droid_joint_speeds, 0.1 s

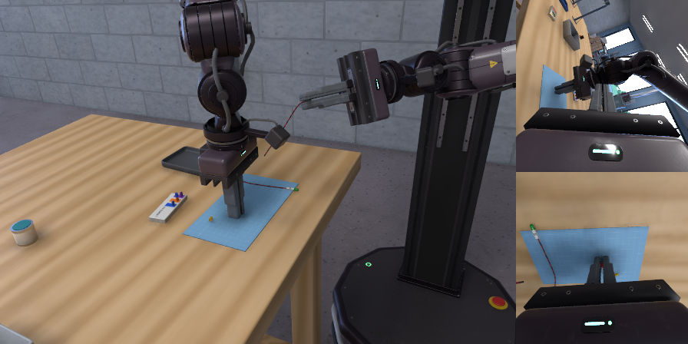R joints 74 38 -114 72 -54 -2 30, 503 -270 14, 0 0 -100, 99 11 0, 4. L joints 22 14 -94 90 51 -9 -90, 412 -175 183, 79 -62 -3, -23 -33 91, 2. Torso joints 843. Camera 964 69 390, -74 -47 -48, -50 86 -7

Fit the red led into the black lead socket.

[0.09, 0.08, 0.04, 0.15, -0.10, -0.02, 0.04, 0.99, 0.10, 0.04, -0.07, -0.08, -0.06, 0.24, -0.02, 0.97, 0.000]
